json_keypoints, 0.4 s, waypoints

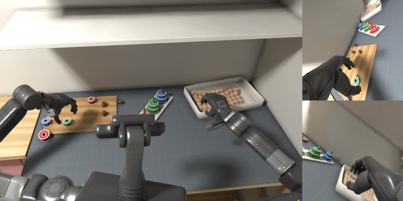R 626 -196 107, 54 30 -79, 69 38 61, 30, tips 15 24 124, 21 69 125, 4 69 125, -13 70 122, -28 72 109. L 460 380 105, 11 6 -99, -90 44 -7, 59, tips 15 -9 124, 24 -83 125, 6 -84 125, -10 -40 66, -21 -39 59. Base. Camera -198 -105 855, 73 14 -67, 19 -98 1
{"right": {"points": [561.8, -232.0, 201.6, 608.8, -205.8, 91.4, 643.7, -186.8, 122.3], "thumb": [15.0, 24.1, 124.2], "index": [21.2, 69.5, 125.4], "middle": [3.9, 69.5, 124.9], "ring": [-12.5, 70.2, 122.0], "little": [-27.9, 71.6, 109.4]}, "left": {"points": [447.6, 373.5, 224.3, 424.7, 397.7, 102.4, 495.9, 362.9, 108.0], "thumb": [15.1, -9.4, 124.5], "index": [23.9, -83.4, 125.2], "middle": [6.3, -84.3, 124.9], "ring": [-10.1, -40.4, 66.3], "little": [-21.0, -39.3, 59.2]}, "base": [0.0, 0.0, 0.000]}

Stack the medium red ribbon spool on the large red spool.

{"right": {"points": [562.0, -231.6, 201.5, 609.0, -205.4, 91.3, 643.9, -186.4, 122.1], "thumb": [15.0, 24.2, 124.2], "index": [21.3, 70.1, 125.4], "middle": [3.9, 69.5, 124.7], "ring": [-12.6, 70.4, 122.0], "little": [-27.8, 71.6, 109.4]}, "left": {"points": [371.5, 467.0, 183.3, 365.8, 500.2, 61.5, 428.1, 451.6, 71.3], "thumb": [15.1, -9.5, 124.5], "index": [23.9, -83.6, 125.2], "middle": [6.3, -84.4, 124.8], "ring": [-10.3, -40.3, 66.0], "little": [-20.6, -39.4, 59.3]}}
